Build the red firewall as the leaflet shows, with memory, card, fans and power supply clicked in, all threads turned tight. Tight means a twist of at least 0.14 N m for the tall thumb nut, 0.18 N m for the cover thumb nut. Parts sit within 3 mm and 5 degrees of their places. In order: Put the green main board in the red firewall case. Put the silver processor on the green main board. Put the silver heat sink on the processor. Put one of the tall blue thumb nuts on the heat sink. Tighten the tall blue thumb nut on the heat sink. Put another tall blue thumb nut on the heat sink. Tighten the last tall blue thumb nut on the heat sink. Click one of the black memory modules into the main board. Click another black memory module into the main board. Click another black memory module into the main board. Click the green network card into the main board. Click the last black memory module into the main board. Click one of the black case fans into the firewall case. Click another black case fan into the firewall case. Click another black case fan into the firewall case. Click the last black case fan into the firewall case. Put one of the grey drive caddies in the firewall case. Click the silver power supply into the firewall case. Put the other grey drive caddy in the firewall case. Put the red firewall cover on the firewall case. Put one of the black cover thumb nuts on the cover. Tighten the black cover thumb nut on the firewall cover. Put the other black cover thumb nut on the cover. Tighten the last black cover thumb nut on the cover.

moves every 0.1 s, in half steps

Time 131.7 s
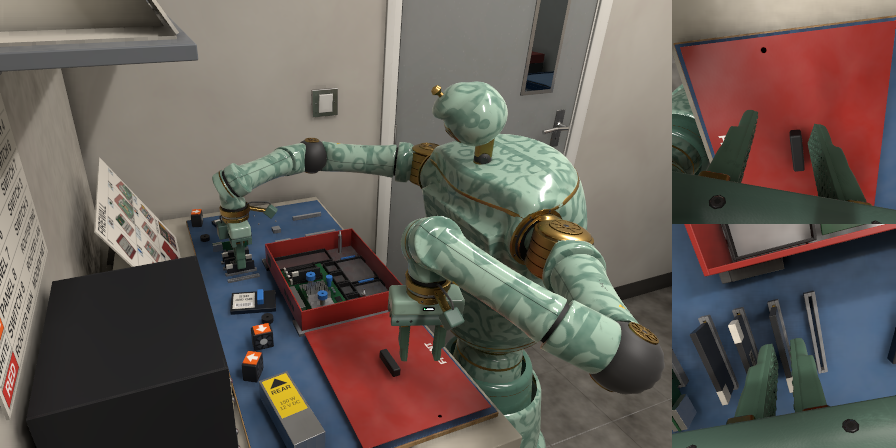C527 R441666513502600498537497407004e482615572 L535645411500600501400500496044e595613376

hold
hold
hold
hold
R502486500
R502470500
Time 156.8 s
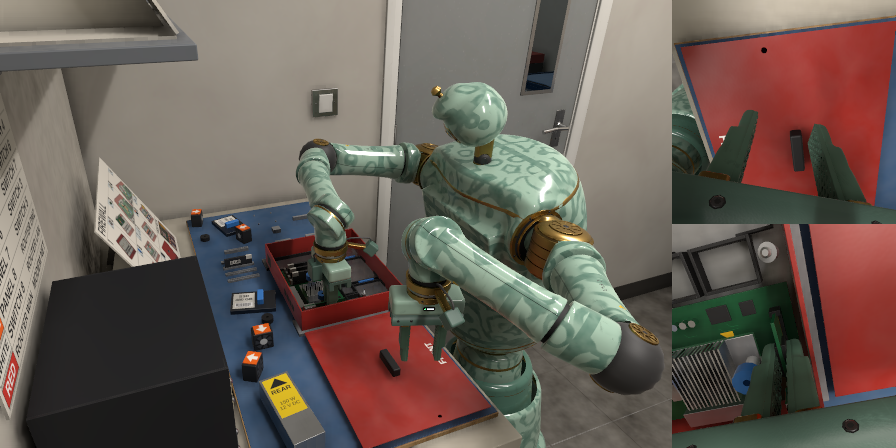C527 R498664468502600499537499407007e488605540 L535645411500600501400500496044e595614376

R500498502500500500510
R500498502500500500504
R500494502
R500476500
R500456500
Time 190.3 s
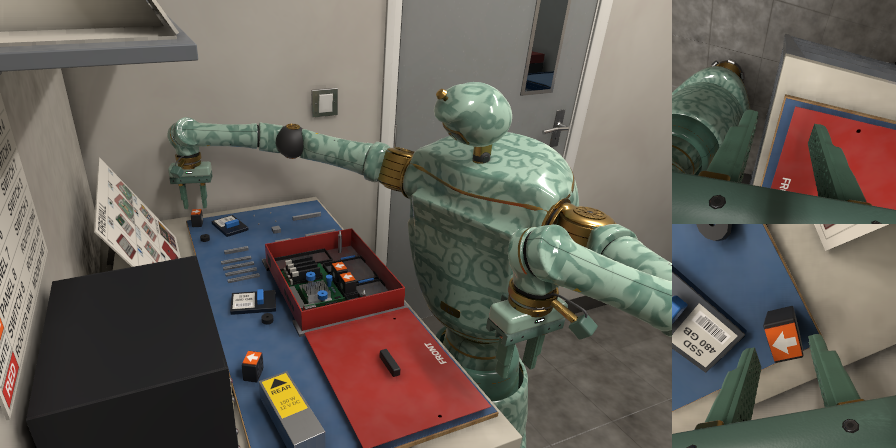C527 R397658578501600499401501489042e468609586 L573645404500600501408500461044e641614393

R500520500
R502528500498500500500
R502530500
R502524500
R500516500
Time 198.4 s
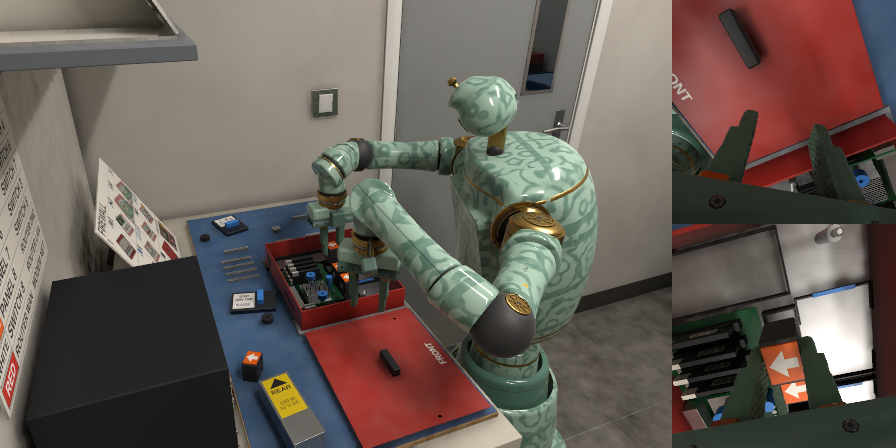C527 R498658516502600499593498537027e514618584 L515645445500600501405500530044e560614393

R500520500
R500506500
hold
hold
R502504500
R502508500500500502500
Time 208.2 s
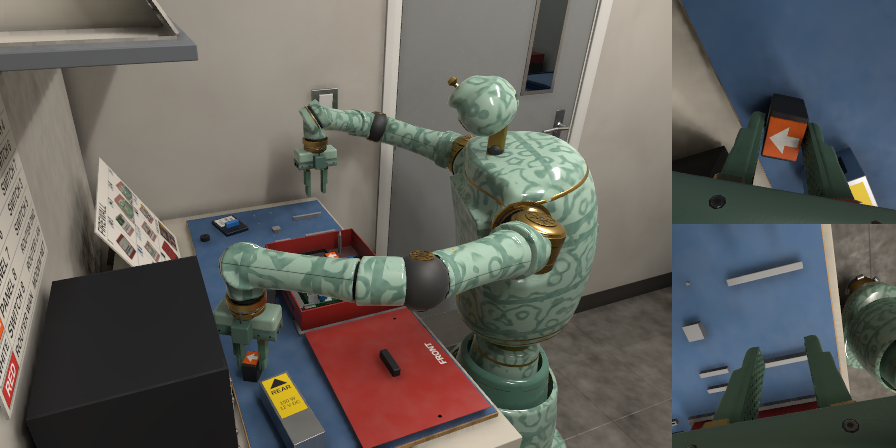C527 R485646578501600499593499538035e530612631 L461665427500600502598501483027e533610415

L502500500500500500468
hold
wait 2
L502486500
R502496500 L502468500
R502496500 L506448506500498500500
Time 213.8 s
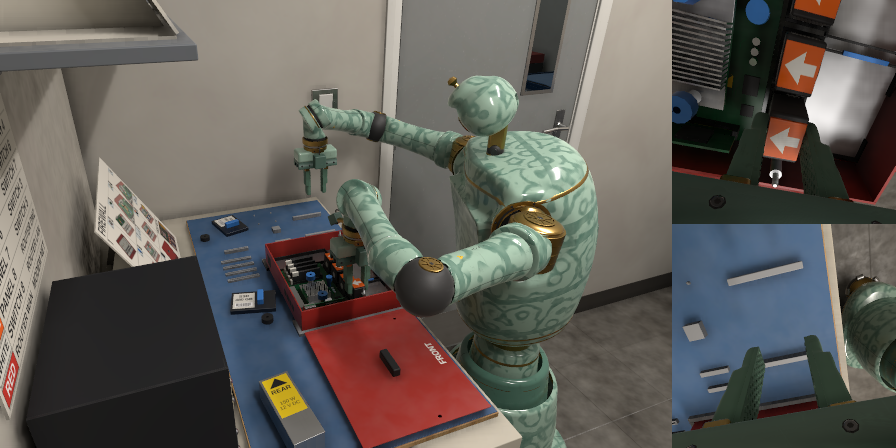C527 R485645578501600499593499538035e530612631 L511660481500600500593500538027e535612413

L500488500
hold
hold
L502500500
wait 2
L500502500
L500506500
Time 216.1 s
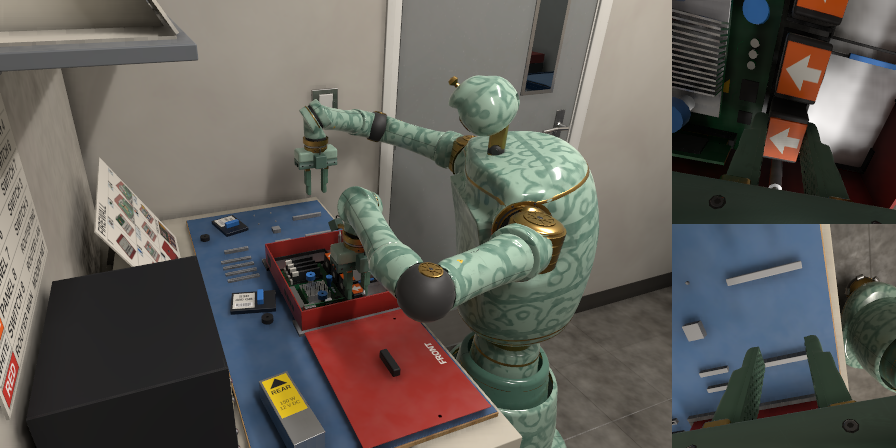C527 R486645578501600499593500538035e530612631 L511664481499600501592501538027e535614413

L500522502502502492500
L502512500
L502504500498500498500
L502502502498500500500
hold
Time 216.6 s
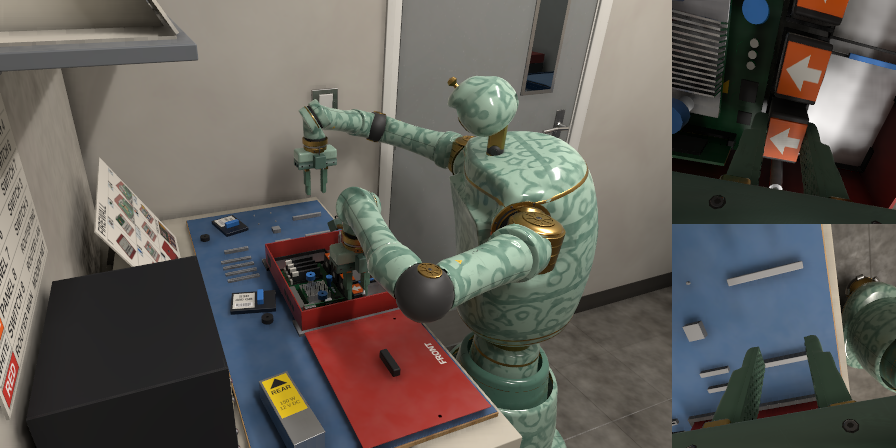C527 R485645578501600499593499538035e530612631 L511664481500600501593499538027e535614413

hold
hold
L502498502
L502496502
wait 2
L502496502498500500510
L502494502498500500508
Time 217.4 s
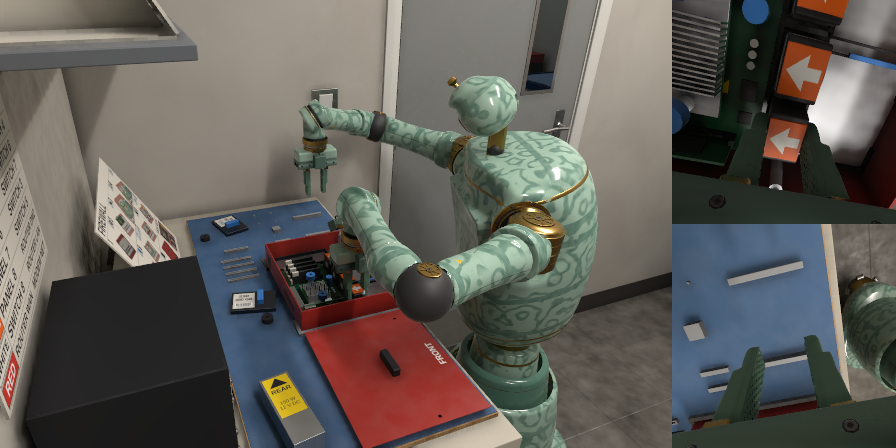C527 R485645578501600499593499538035e530612631 L511664481500600501592500538027e535614413

R502502500 L502480502
L498468500
L484450500500504500500
L466438499500506500500
L440444500500508500500
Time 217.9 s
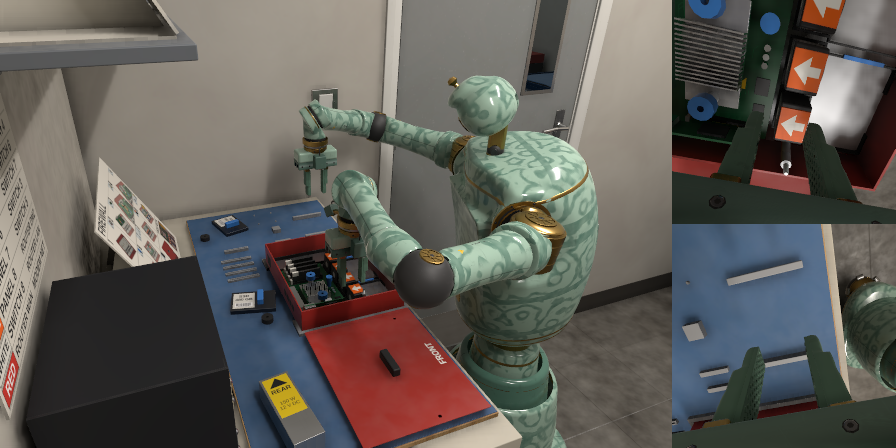C527 R486646578501600499593500538035e530612631 L507654481500600500593500536035e534607415

L420462502500510500500
L406480502500512500500
L400492501500514500497
L398498501500514502500
L398502501500514504500
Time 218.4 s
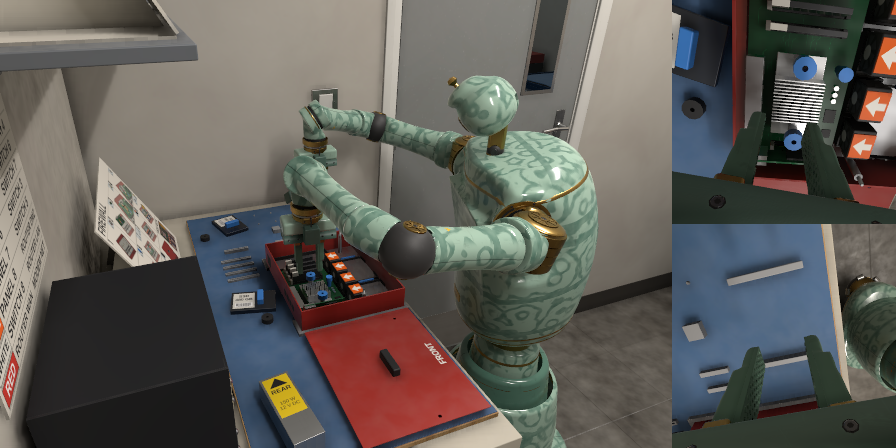C527 R485646578501600499593499538035e530612631 L483648482501600501597498525032e528602426

L400504501500514504500
L402508499500512502500
L414524500500510502500
L434540500500510502500
L462544499
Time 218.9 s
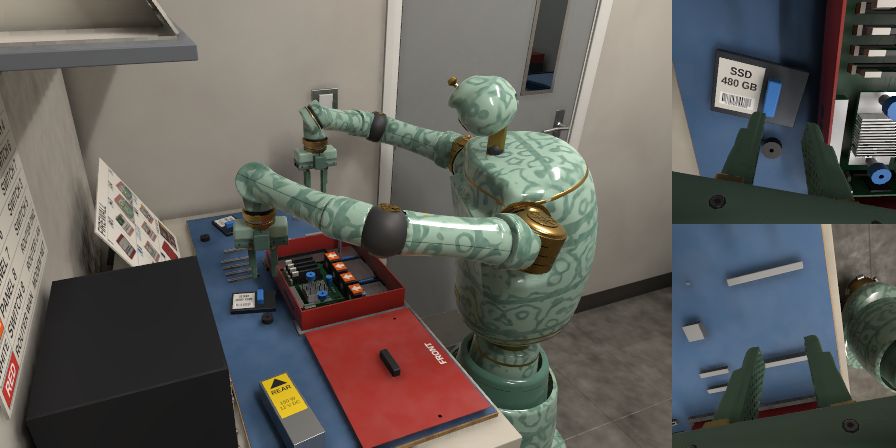C527 R485646578501600499593499538035e530612631 L459653482501600502599499514032e520603445

L486538500
R502498500 L498522500
hold
hold
hold
hold
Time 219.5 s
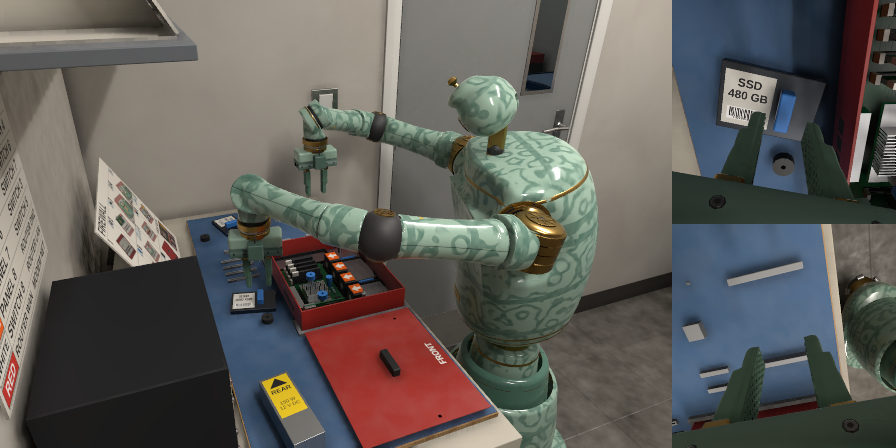C527 R485646578501600499593499538035e530612631 L457658482500600501599499513032e520606446

L502512500498500500500
L502524502498498500500
L502534502
L502538500
L502532498
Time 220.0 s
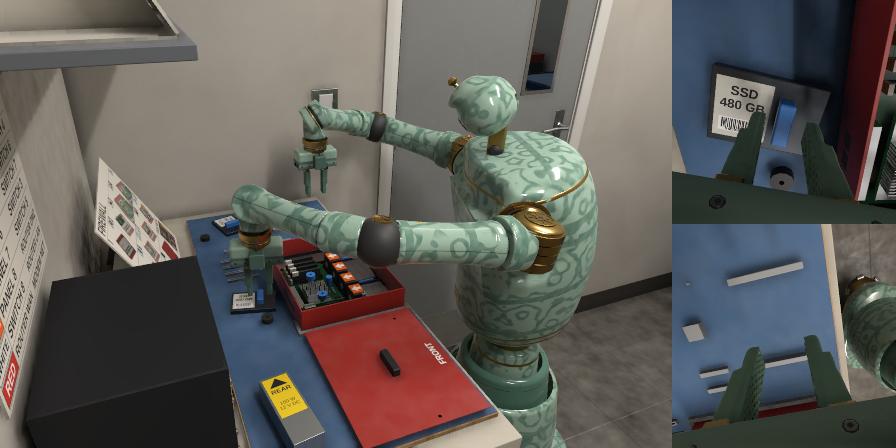C527 R485646578501600499593499538035e530612631 L457665483501600500599499514032e519610445

L500518500
L500508500
hold
hold
L502498500500500502468
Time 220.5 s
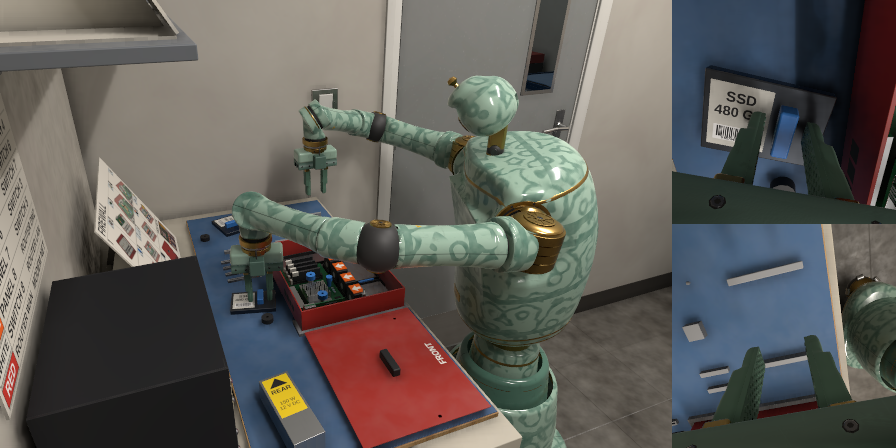C527 R485646578501600499593499538035e530612631 L457668483501600500599499514032e519612445

hold
hold
hold
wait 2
L502486500
L502468500
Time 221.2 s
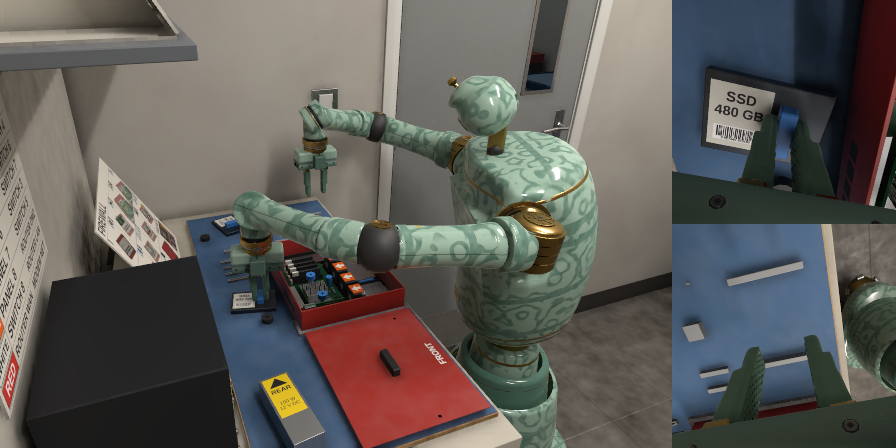C527 R485646578501600499593499538035e530612631 L457667483500600500599500514013e519611445

L502444500
R502498500 L508426500500494500500
L532426505500476500500e508466482
L558438509500454500500
L582460512500434500500
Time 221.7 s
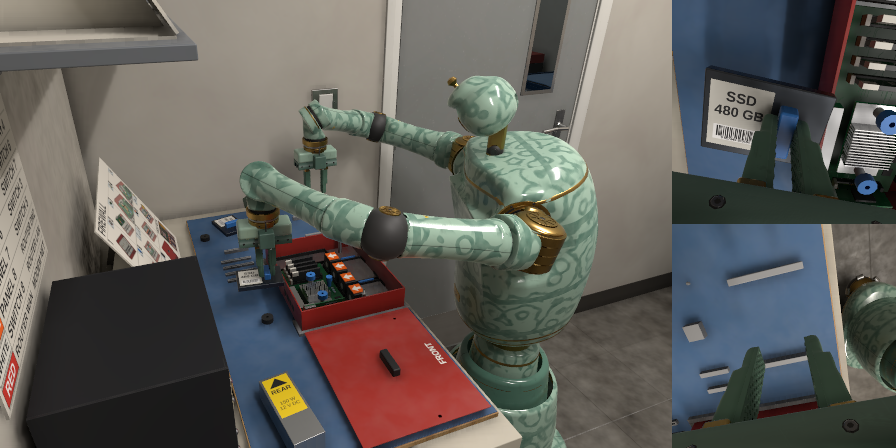C527 R485646578501600499593499538035e530612631 L463650484499600500595501531013e522603441

L600478517500422498500
L606488517500416498500
L606492517500414498500
L608494519500414498500
L610496519500414498500
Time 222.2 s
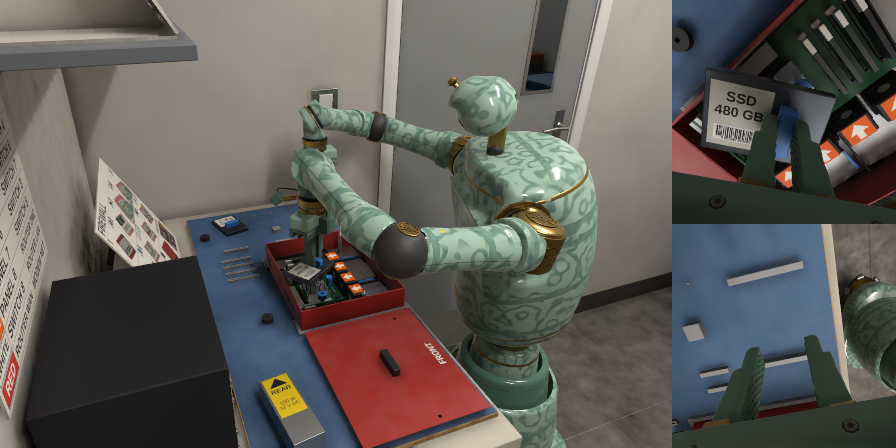C527 R485646578501600499593499538035e530612631 L490646488500600500547500589013e527605427

L608496517500414500500
L606498517500416500500e500536488
L602508517502420498500
L590526514502428498500
L562548510500450498500
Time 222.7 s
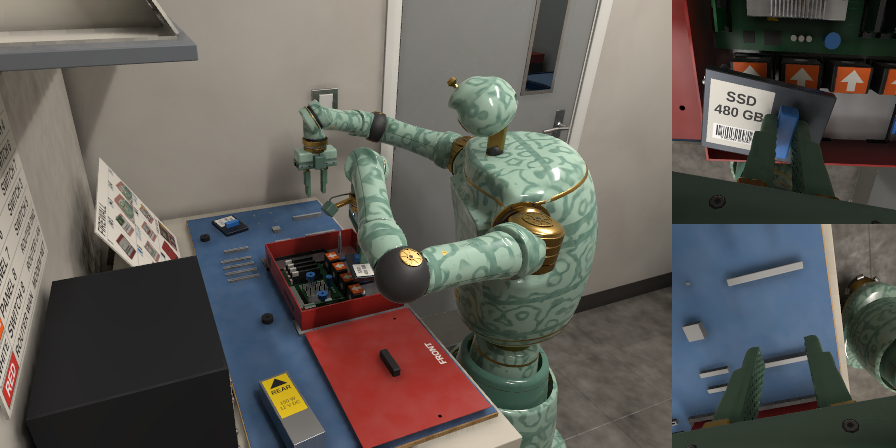C527 R485646578501600499593499538035e530612631 L517648492499600500474500597013e527614424

L534564507500474498500
L514560504500490498500
L506546500
L502524500
hold
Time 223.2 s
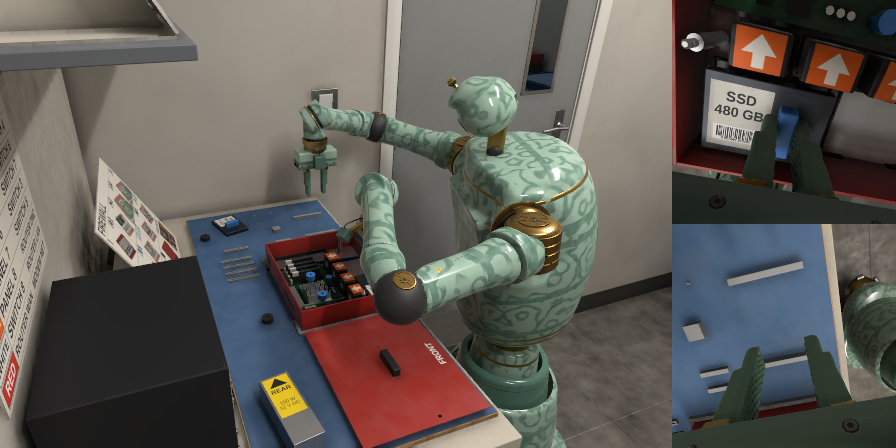C527 R485646578501600499593499538035e530612631 L521662493501600500463500593013e527624423

hold
L502498500
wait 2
L500508500500498500500
L500516498
L500518498
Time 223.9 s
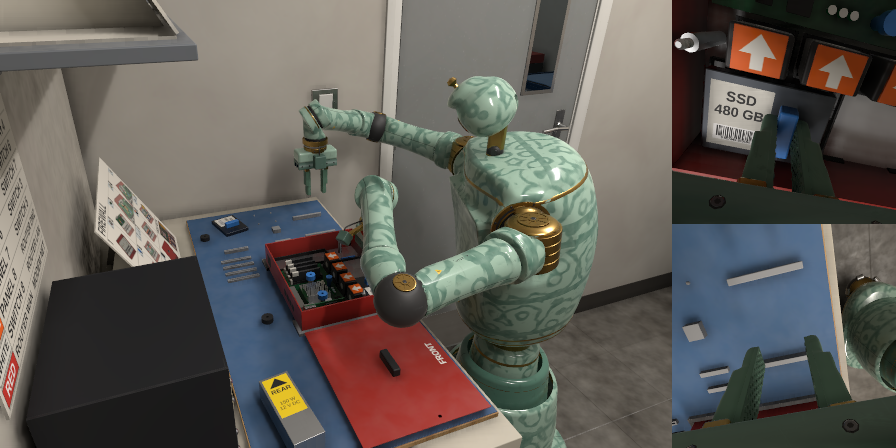C527 R485646578501600499593499538035e530612631 L521664493501600500462500592013e528626423

L502514498
L502512500
L502510500
hold
hold
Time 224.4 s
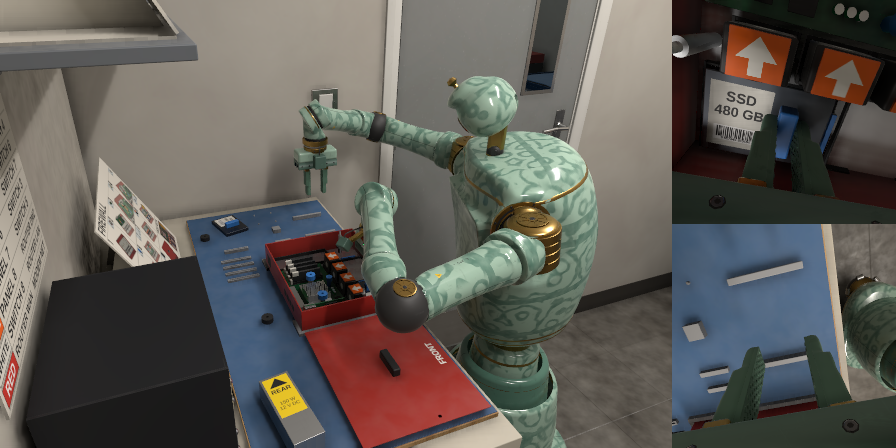C527 R485646578501600499593499538035e530612631 L521667493501600500462500592013e528628423

L500502500500500500511
hold
R500498500500500498500
L502498500
L502496500
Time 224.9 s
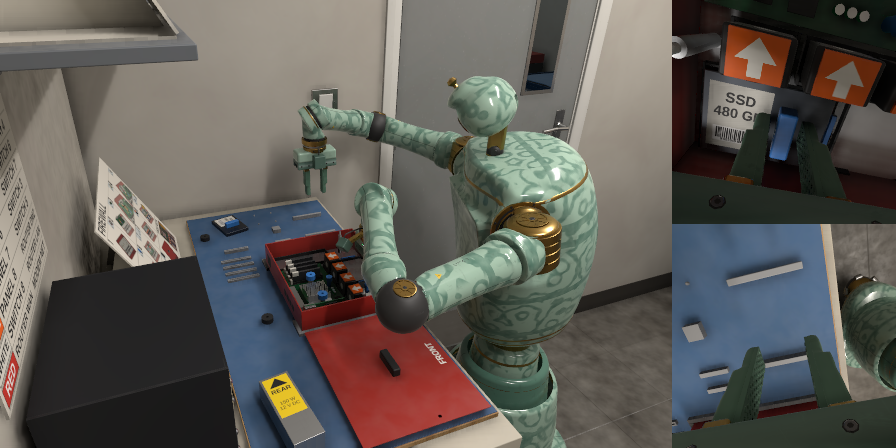C527 R485646578502600499593499538035e529612630 L521667493501600500462500592024e528628423

L502482500
L500462498500502500500
L494442484500506500500
L489430466500514500540
L480436439500524500540
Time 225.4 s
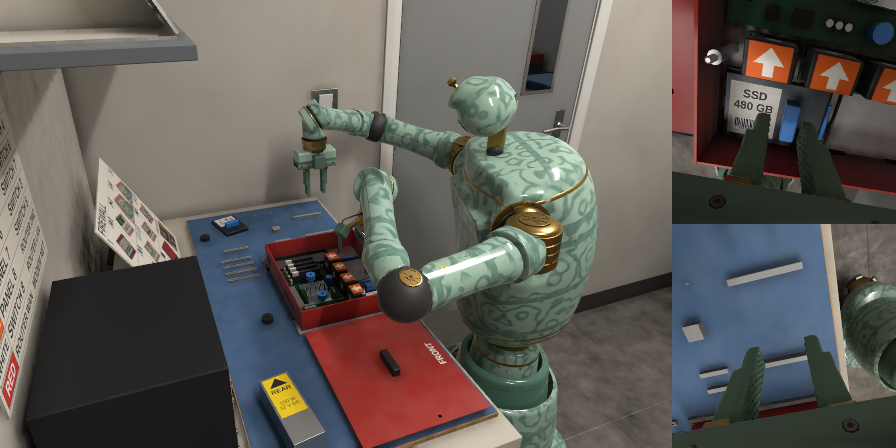C527 R485646578502600499593499538035e529612630 L520656489501600500467500594030e529620420

L472452417500534500538
L466472403500540500500
L467486399500542500500
R502500500 L465496397498542500500
L465498395498542500500
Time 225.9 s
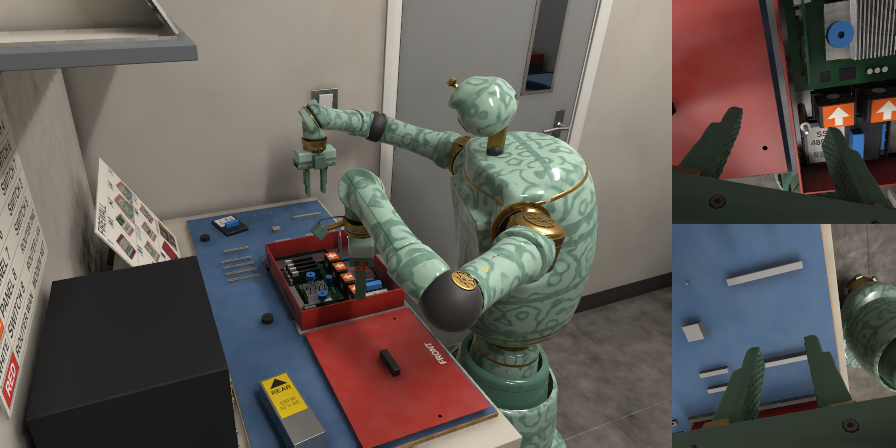C527 R485646578502600499593499538035e529612630 L511649464501600501502499600068e545611403

L465500397498542502500
L463500397498544502500
L463500397498542500500
L465500397500542500500
L465500397500542502500
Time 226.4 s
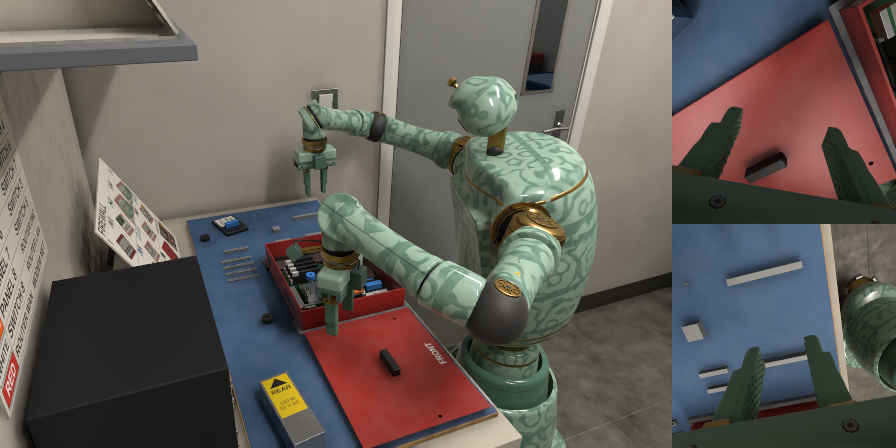C527 R485646578502600499593499538035e529612630 L501649436501600501541499591068e558609394

L463500397498544502500
L463500397498544500500
L463500397498542500500
L463500397498542502500
L465502399498542502500
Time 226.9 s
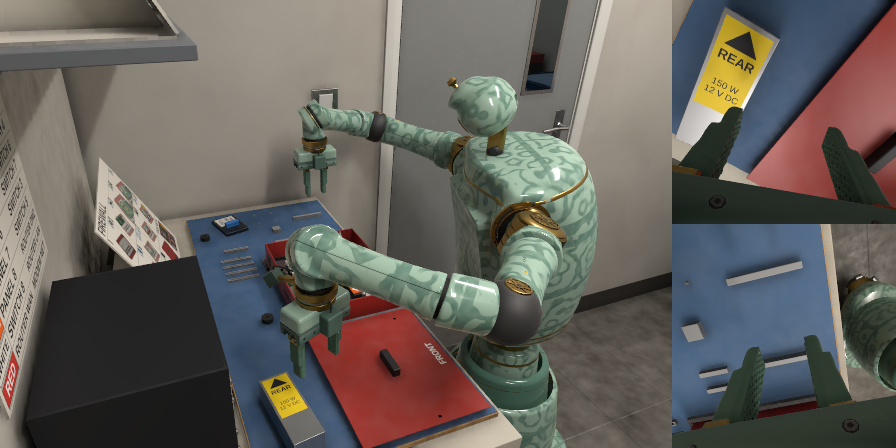C527 R485646578502600499593499538035e529612630 L491649408500600502573499568068e561608393

L468514409496538502500
L472528425496532500500
L481538454498520500500
L492538482
R502498500 L498524496498502502500
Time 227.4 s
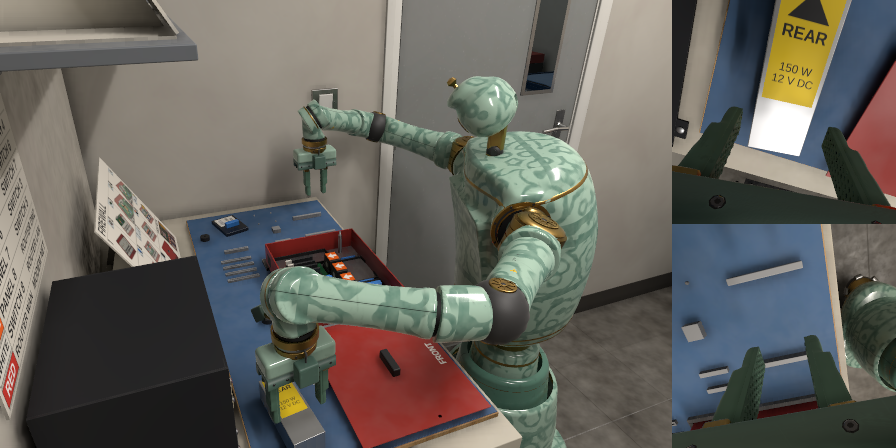C527 R485646578502600499593499538035e529612630 L485656392500600501587499550068e557610395

hold
hold
hold
L502514502
L502530502500502498500
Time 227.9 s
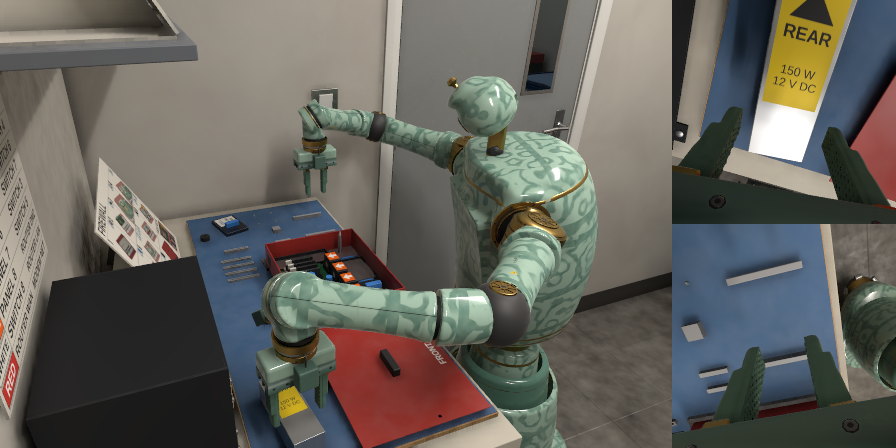C527 R485646578502600499593499538035e529612630 L485658392499600501587500549068e558611394

L502530500
L502522500
L502510500
hold
hold
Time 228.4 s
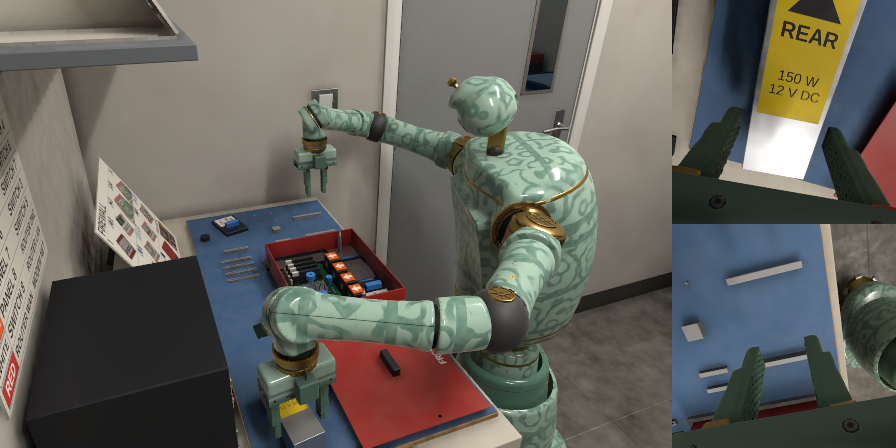C527 R485646578502600499593499538035e529612630 L485663392500600501587500548068e558613394

L500500500500500500460
L500500500500500500460
L502498500500500500460
L502498500500500500490
L502498500500500500490
L502498500500500500490
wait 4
L502484500
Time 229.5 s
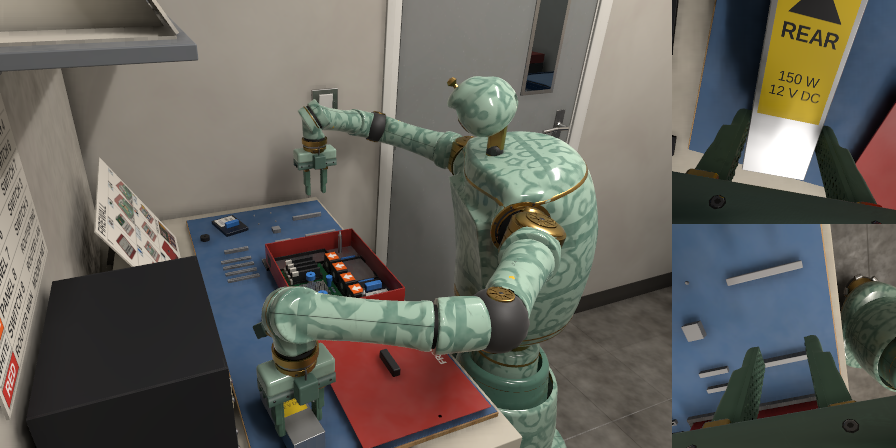C527 R485646578502600499593499538035e529612630 L485663392500600501587499549053e558613394

L502466502
L500442508502498502500
L499426520502494502500
L501436548502486500500
L502458576502476498500
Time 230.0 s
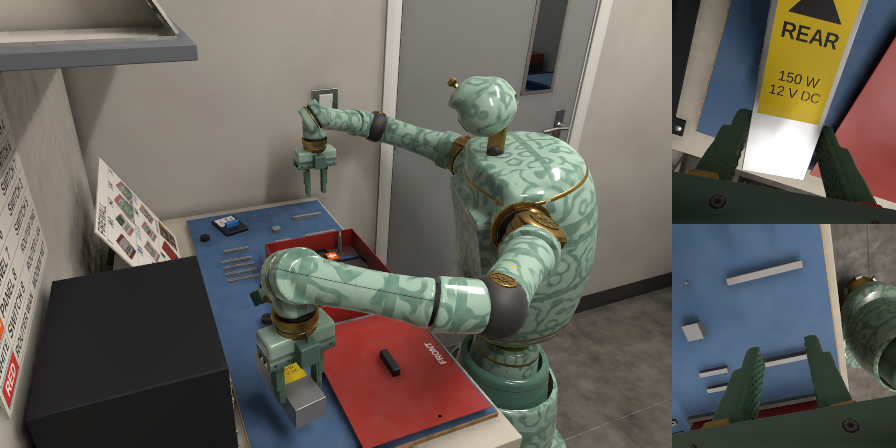C527 R485645578502600499593499538035e529612630 L485650399501600501583499555053e557607395

L504476594502472496500
L503484602504470496500
L503490604504468496500
L501490604506468498500
L501490602506470498500
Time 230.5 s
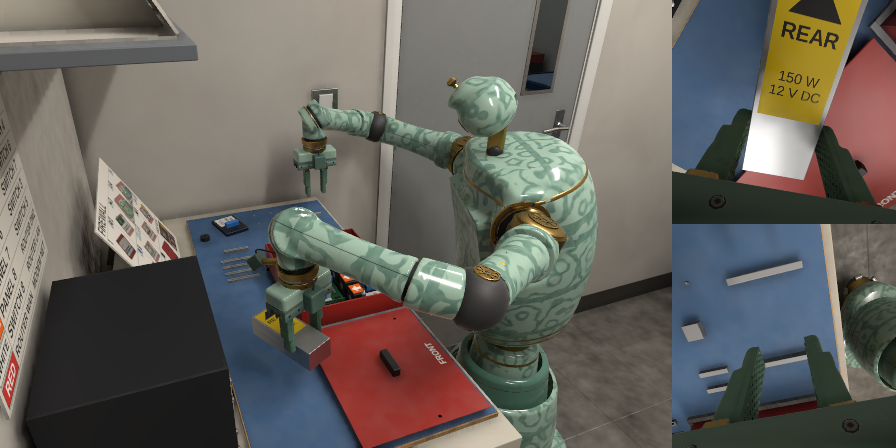C527 R485646578502600499593499538035e529612630 L486647426503600504564494577053e551606399

L503488602506470498500
L503488604504468498500
L501488604504468498500
L501490604506470498500
L501490604506470498500
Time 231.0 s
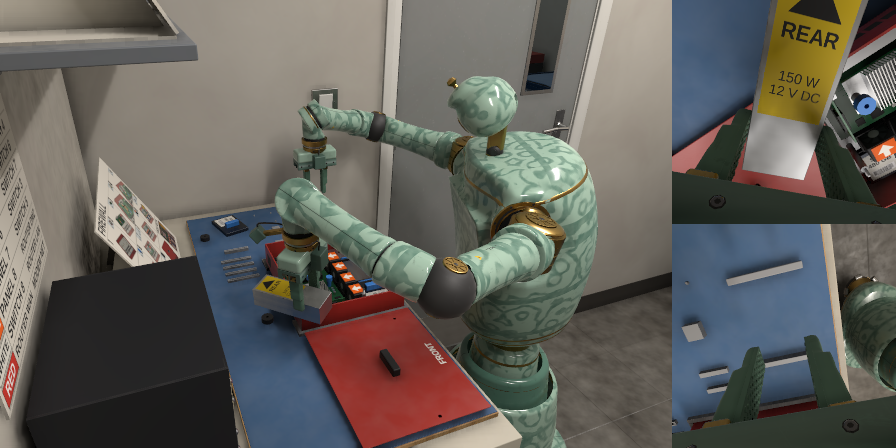C527 R485646578502600499593499538035e529612630 L486645454505599509539490592053e541608407

L501490602506468500500
L501488604506468500500
L501488602506468500500
L501488602506470500500
L501488602506470500500
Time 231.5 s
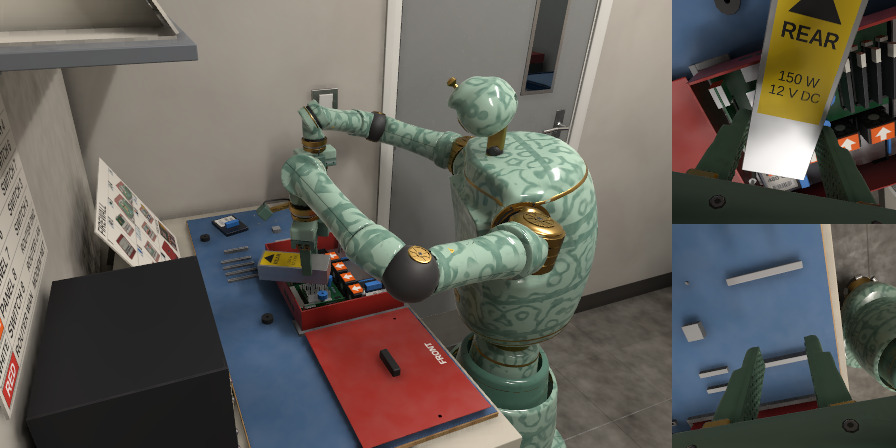C527 R485646578502600499593499538035e529612630 L486642482503599514510486598053e530610420

L501490602504468500500e462516563
L499488602504468502500
L499488602506470502500
L499488602506470502500
L499492600506468502500
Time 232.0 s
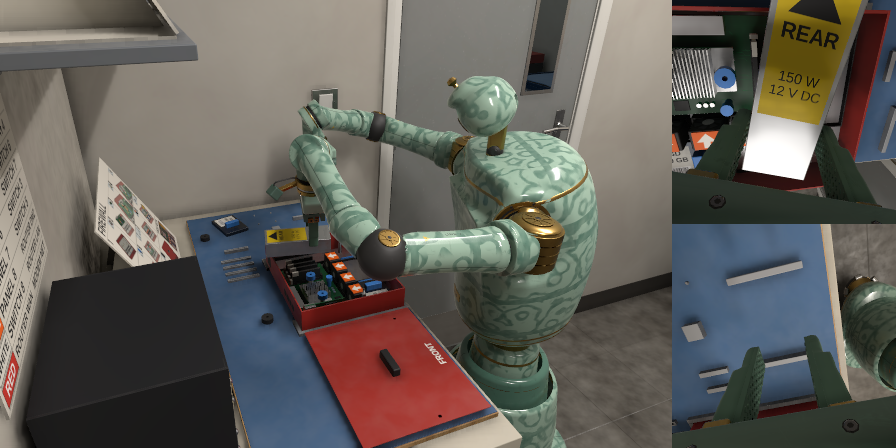C527 R485646578502600499593499538035e529612630 L485641510498598518481482596053e521612439

L499504598504470504500
L502520590504472504500
L500546562504480502500
L501566532502490502500
L500562510
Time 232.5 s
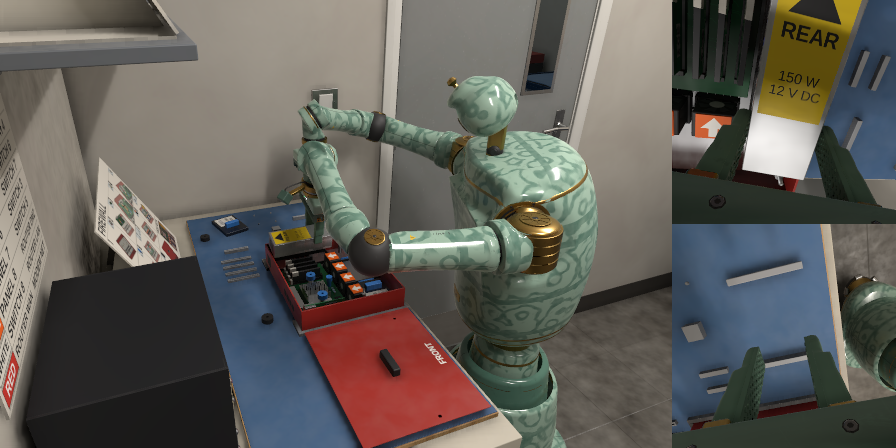C527 R485646578502600499593499538035e529612630 L485652527494598520464480591053e517620454

L500546500500498502500e502542498
L502522498e502526498
Le502510498
hold
hold
hold
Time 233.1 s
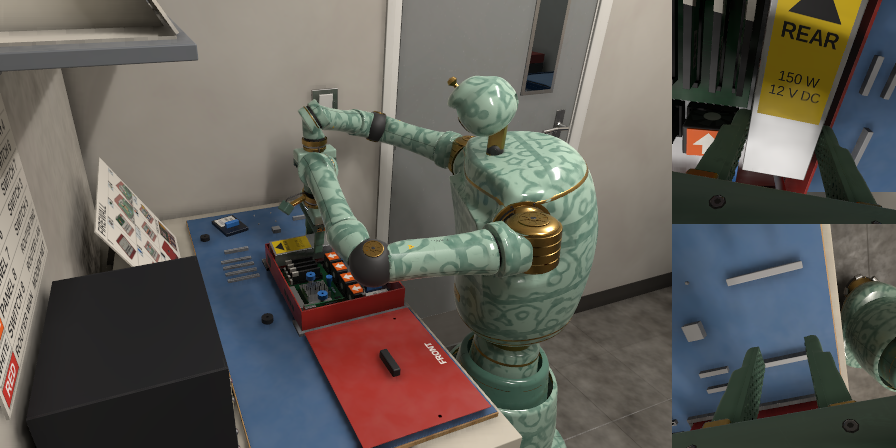C527 R485646578502600499593499538035e530612630 L485657527493598520463479591053e517626454

L500500500500502500500
L500504502502502500500
L502510502502500500500
L502512500
L502510498
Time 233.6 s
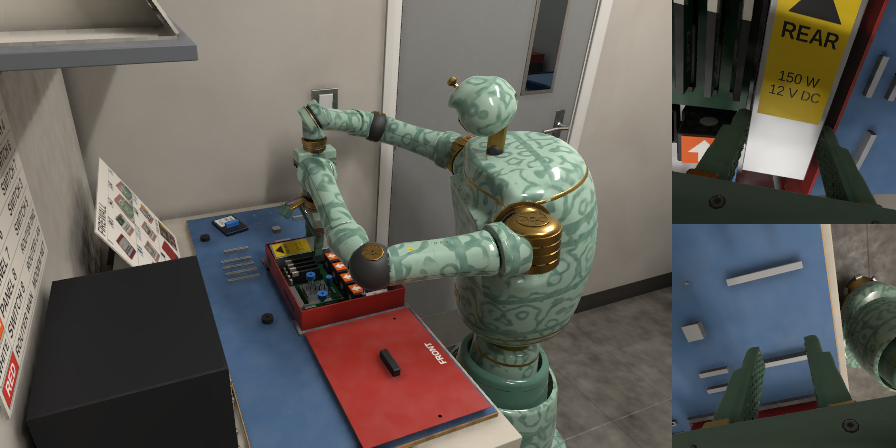C527 R485646578502600499593499538035e529612630 L485659527494598521463479591053e518628454

L502508500
L502504500
hold
hold
hold
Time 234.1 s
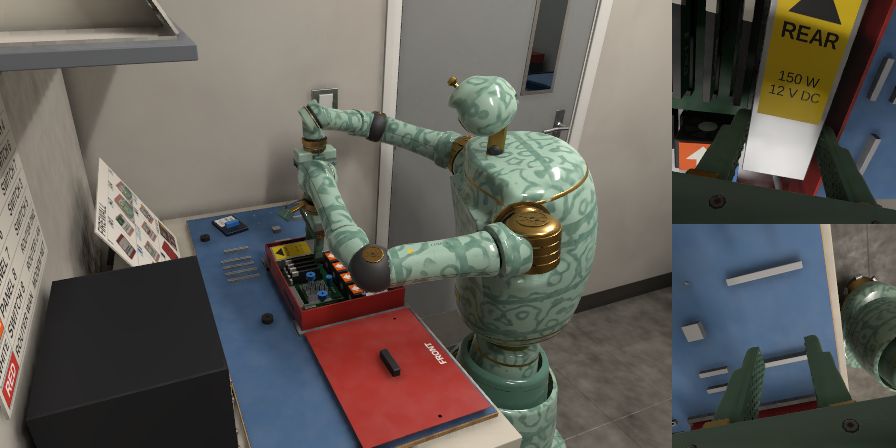C527 R485646578502600499593499538035e529612630 L485661527494598520463479591053e518629453

L502498498496500498500
L502500498492500496510
L502500498494500496504
L500498504
L502494500
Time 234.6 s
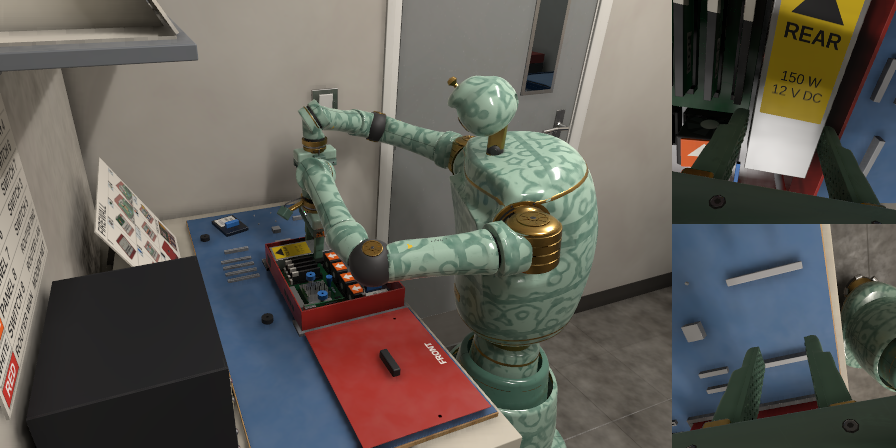C527 R485646578502600499593499538035e529612630 L485661527496599517463483591057e517627455

L502484496
L502472496
L500468494498500500500
L486476494490500498500
L470488497482500494460
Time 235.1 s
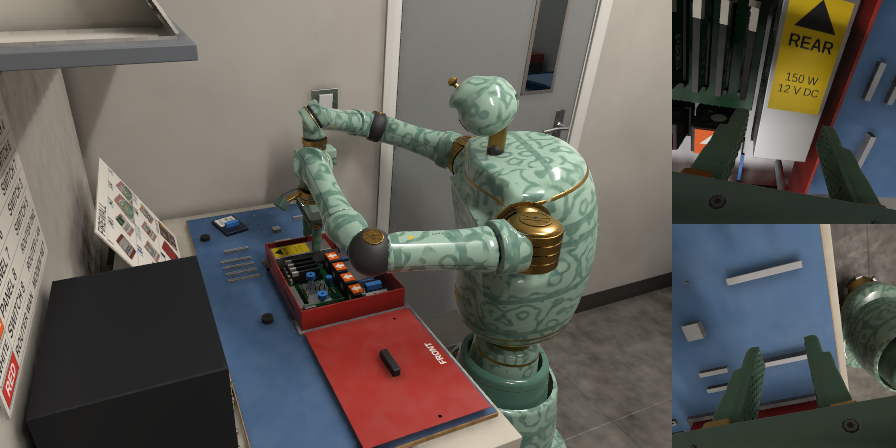C527 R485645578502600499593499538035e529612630 L483655526498599512463488592057e517621456

L462496499478500493460
L464500497480500495460
L480510495488500498490
L494522498
L500528500
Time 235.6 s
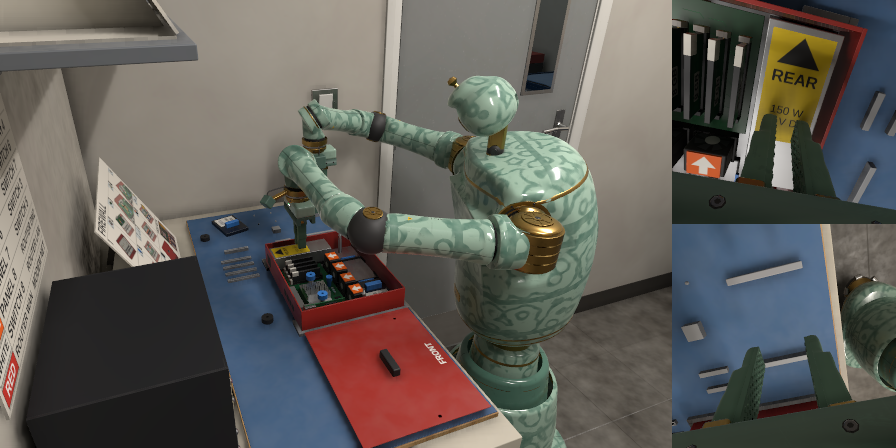C527 R485646578502600499593499538035e529612630 L477658525501600501463500593014e517615466

L502526500
L502522500
L502526500
hold
hold
hold
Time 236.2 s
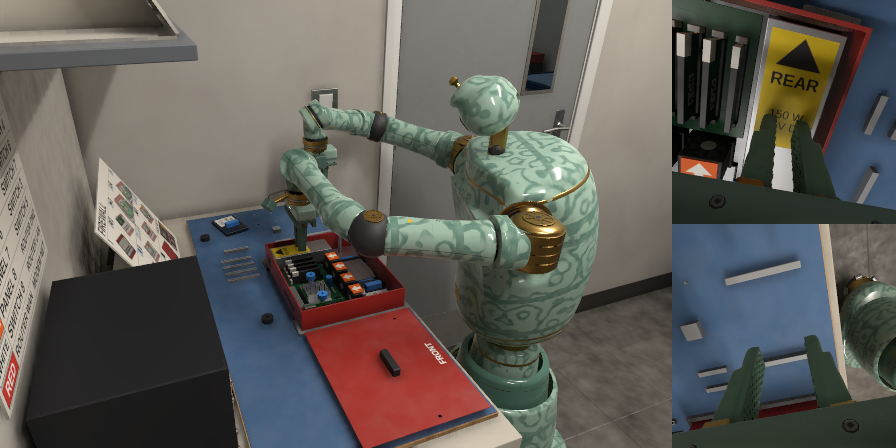C527 R486645578502600499593499538035e529612630 L477660526500600501463499593014e517617466

hold
L500510500
L506494502
L538490515
L569490526
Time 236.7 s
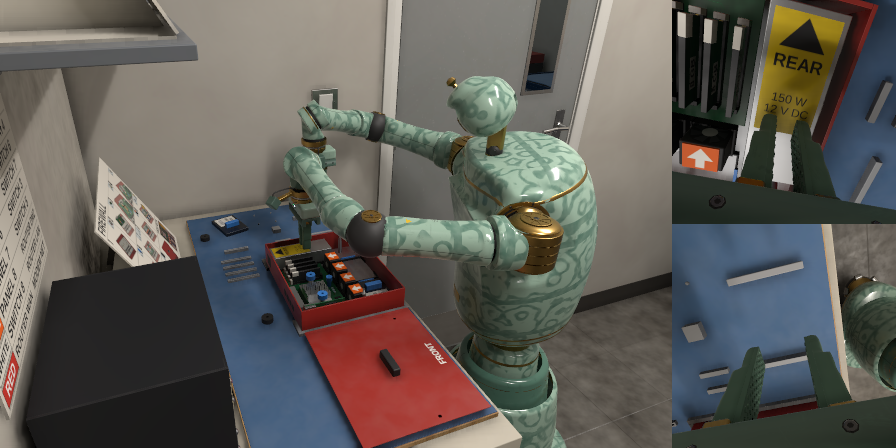C527 R485646578502600499593498538035e529612630 L482659528501600501463500593014e517616466

L556504519
L520518507
L502524500
L500526500
L500528500
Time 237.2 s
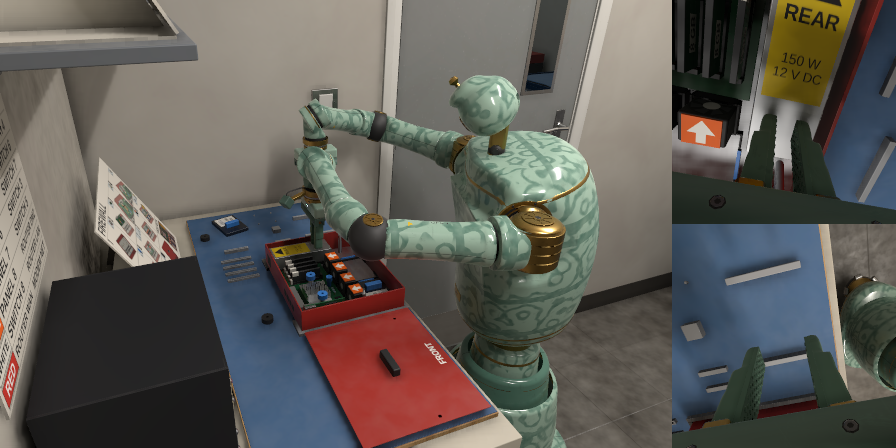C527 R486645578502600499593499538035e530611630 L487660529500600501463499593014e517618465

L500524498
L498508498
L490494496
L441488476
L389490457
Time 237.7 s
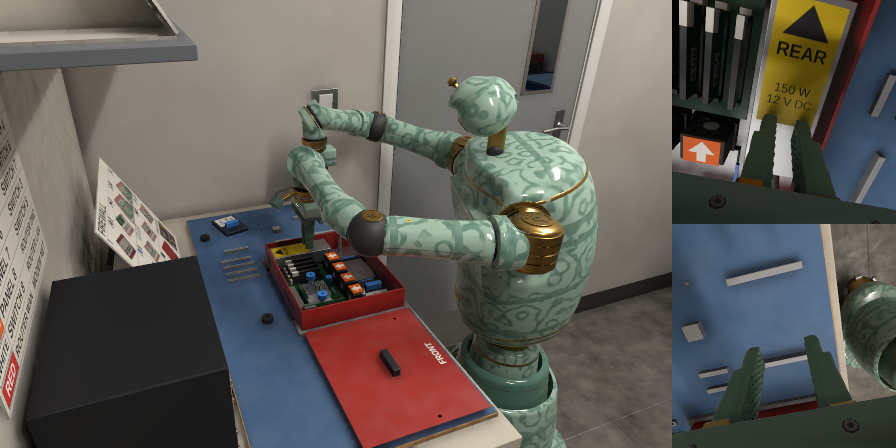C527 R485646578502600499593499538035e529612630 L478658526501600501463500593014e517616465

L393498457
L443512475
L484520492
L500522500
L500528500
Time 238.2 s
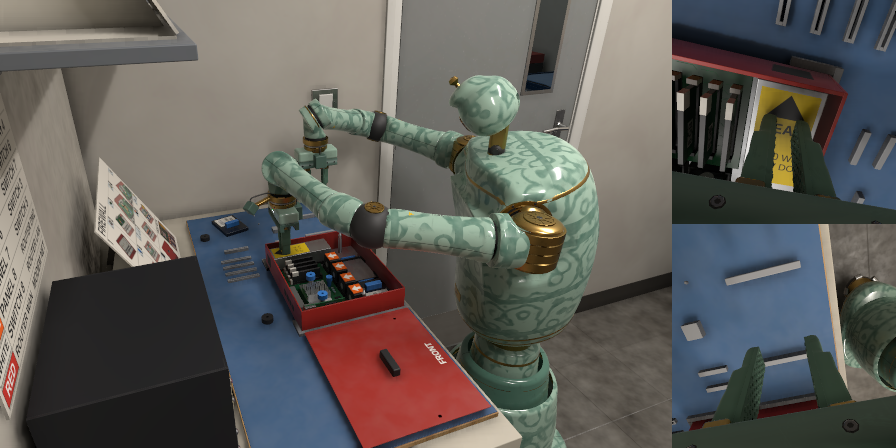C527 R486645578502600499593499538035e530611630 L468660522501600501463499593014e517614470

hold
L500520500
L500502500
L518490506e498504492
L553488521
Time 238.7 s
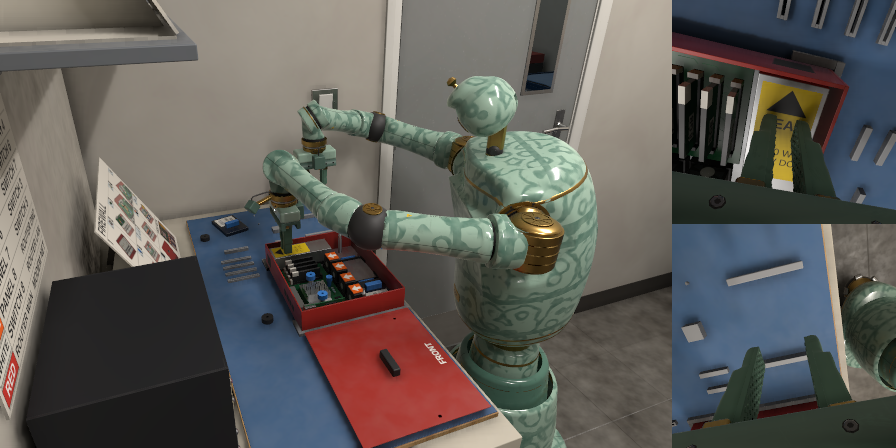C527 R485646578502600499593498538035e529612630 L470659523501600501463500593014e517615469

L565494524
L540510513
L512522504
L500522500
L500524500
